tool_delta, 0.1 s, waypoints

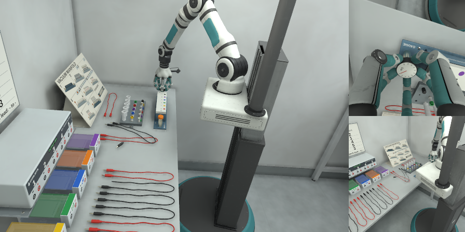R -9 761 1537, 0 100 0, -61 0 -79, 36, tips 0 -26 146, 25 -8 146, 15 21 146, -15 21 146, -25 -8 146. Base. Camera 843, 5 53 84, 100 -9 0

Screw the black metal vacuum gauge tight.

R500500500500500551486t500514493i483505492m490486492r510484491l516504492 B500500500
